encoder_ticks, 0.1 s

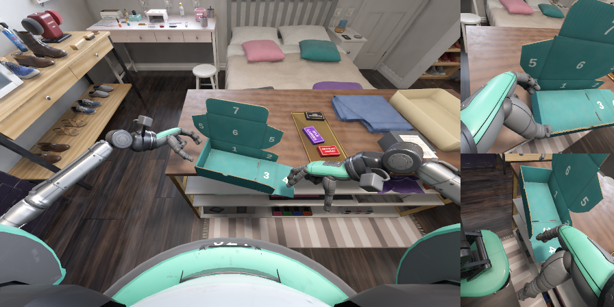R joints -37 66 21 137 82 -65 -4, 264 -227 935, -33 11 -94, 73 65 -18, 96, tips 15 -12 123, 23 102 126, 6 106 125, -10 40 66, -21 39 59. L joints 10 53 -24 112 80 -45 30, 433 131 930, -19 -72 -67, -98 16 11, 71, tips 15 -4 124, 23 -89 125, 6 -90 125, -10 -40 66, -21 -39 60. Torso joints 327. Base. Head 0 52. Camera 96 0 1374, 58 0 -81, 0 -100 0
1625,2800,2291,3603,2979,1310,1998,96,15,-12,123,23,102,126,6,106,125,-10,40,66,-21,39,59,2165,2656,1776,3318,2959,1535,2386,71,15,-4,124,23,-89,125,6,-90,125,-10,-40,66,-21,-39,60,327,0,0,2048,2047,2635

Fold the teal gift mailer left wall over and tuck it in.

1614,2787,2308,3592,3003,1279,1958,96,15,-12,123,24,106,124,6,106,125,-9,40,66,-21,39,60,2195,2663,1739,3384,2785,1510,2507,71,15,-4,124,23,-89,125,6,-90,125,-10,-40,66,-21,-39,60,327,0,0,2048,2047,2635
